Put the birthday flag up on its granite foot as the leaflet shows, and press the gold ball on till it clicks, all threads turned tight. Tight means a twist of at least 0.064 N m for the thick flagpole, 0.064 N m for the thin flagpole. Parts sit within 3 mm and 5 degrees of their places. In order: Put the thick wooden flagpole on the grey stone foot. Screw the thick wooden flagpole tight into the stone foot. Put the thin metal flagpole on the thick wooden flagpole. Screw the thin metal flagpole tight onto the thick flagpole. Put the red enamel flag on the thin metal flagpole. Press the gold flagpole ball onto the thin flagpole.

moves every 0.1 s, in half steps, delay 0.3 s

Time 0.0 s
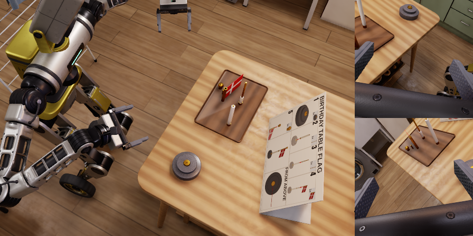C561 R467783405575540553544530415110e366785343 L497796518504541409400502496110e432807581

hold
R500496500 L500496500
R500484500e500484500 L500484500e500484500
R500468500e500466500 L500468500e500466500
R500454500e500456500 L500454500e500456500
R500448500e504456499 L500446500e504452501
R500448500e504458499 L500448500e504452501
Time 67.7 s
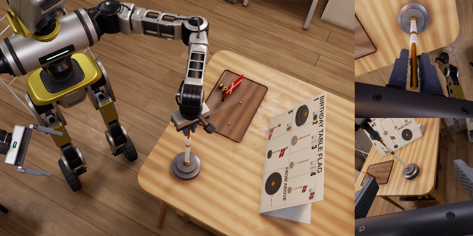C561 R411758363591540494481530407110e294760379 L509782394500600499423499436017e514739466

L500500500501380502500
L500500500501380502500
L500500500500380500500e500490502
L500500500500380500500
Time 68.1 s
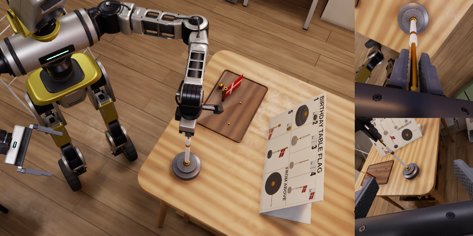C561 R411758363591540494481530407110e294760379 L509782394500600499501499400017e514739466

L500500500500378500500
L500500500502382500484
L500500500502420500500
L500500500500466500500
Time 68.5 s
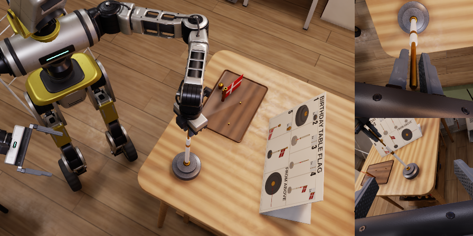C561 R411758363591540494481530407110e294760379 L509782394500600499578500437017e514737466

hold
L500500500500504500500
L500500500500540500500
L500500500500586500500
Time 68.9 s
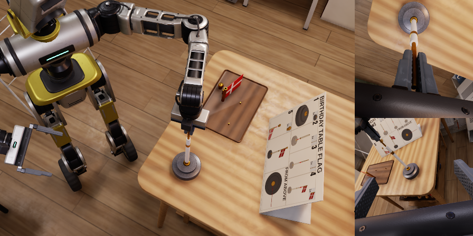C561 R411758363591540494481530407110e294760379 L509782395500600500595500469007e514737466

L500500500500614500500
L500500500500620500500
L500500500498620500500
L500500500498620500500
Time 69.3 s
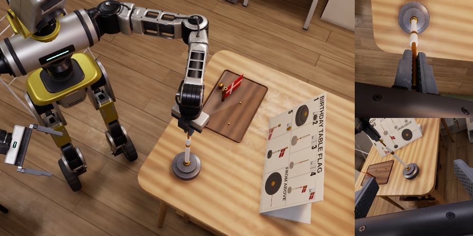C561 R411758363591540494481530407110e294760379 L509782395500600500567500426008e514738466

L500500500498622500500
L500500498498622500500e500494500
L500500498498620500500
L500500500498620500500
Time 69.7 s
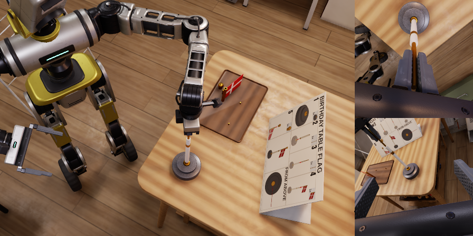C561 R411758363591540494481530407110e294760379 L509782395500600500485500401008e514739466

L500500500498622500500
L500500500498622500500
L500500498498620500500
L500500498498620500500
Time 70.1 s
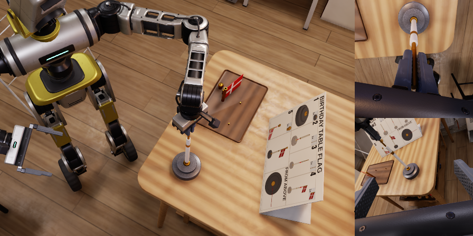C561 R411758363591540494481530407110e294760379 L509782395500600500414500449008e514738466

L500500500498620500500
L500500500498622500500
L500500500498622500500
L500500498498620501500e500494500
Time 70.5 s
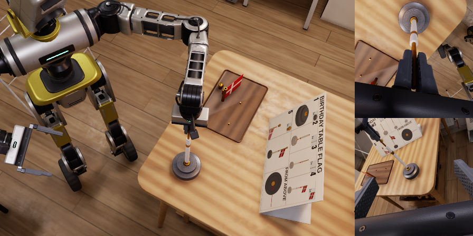C561 R411758363591540494481530407110e294760379 L509782395500600500406500535008e514739466

L500500498500620502500
L500500500498620500500
L500502500498620500500
L500500500500620500500
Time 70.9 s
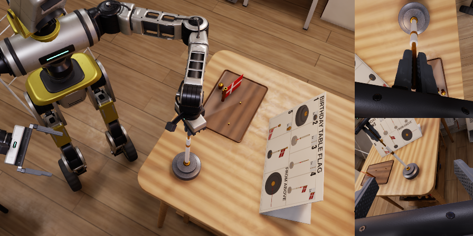C561 R411758363591540494481530407110e294760379 L509782394500600500467500595008e514739465

L500502498500622500500
L500502500500622500500
L500502500498620500500
L500502500500618500500
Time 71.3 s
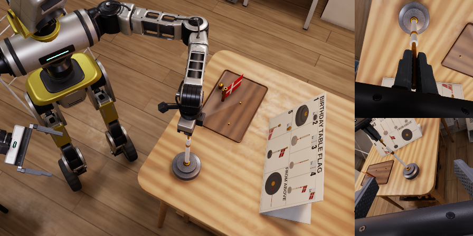C561 R411758363591540494481530407110e294760379 L509782394500600500553500585008e514739466

L500502498500582500500
L500500500500534500500
hold
hold
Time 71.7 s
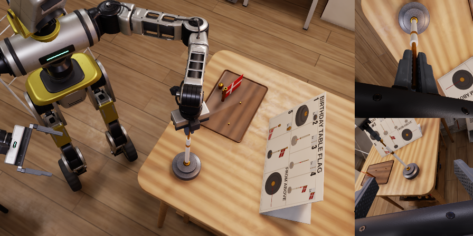C561 R411758363591540494481530407110e294760379 L509782394500600500597500523008e514740465

L500500500500500500510
L500500500500500500509
L500500500500496500500
L500500500500460500500e500494500
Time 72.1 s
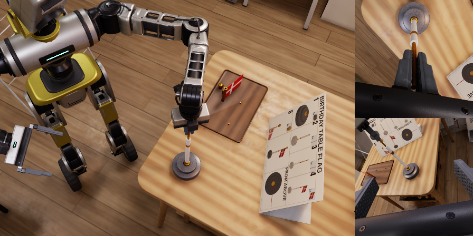C561 R411758363591540494481530407110e294760379 L509782395500600500598500521018e514740466

L500500500500414502500
L500500500500386502500
L500502500500380500500
L500500500500380500500
